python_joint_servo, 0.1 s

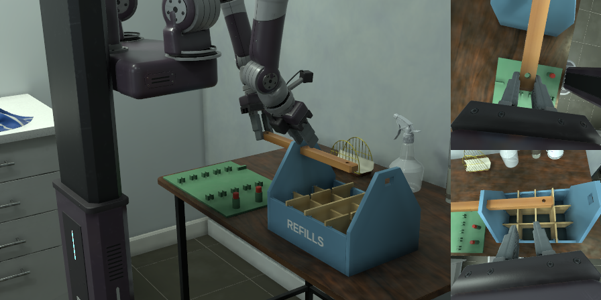R joints 70 12 74 104 114 43 -13, 265 -349 283, 64 6 -77, 9 -100 -1, 30. L joints -26 40 56 69 70 21 45, 380 -47 204, -3 -35 -93, -100 6 1, 26. Torso joints 923. Base. Camera -675 -1377 701, 54 79 -30, 82 -57 -3
right.servo_j([1.228, 0.208, 1.292, 1.807, 1.995, 0.752, -0.229])
right.gripper.move(0.030)
left.servo_j([-0.446, 0.702, 0.977, 1.199, 1.223, 0.361, 0.784])
left.gripper.move(0.026)
torso.move(0.923)
base.move(0.000, 0.000, 0.000)

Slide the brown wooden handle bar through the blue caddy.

right.servo_j([1.228, 0.209, 1.292, 1.807, 1.994, 0.752, -0.229])
left.servo_j([-0.459, 0.710, 0.969, 1.193, 1.226, 0.364, 0.793])
left.gripper.move(0.000)
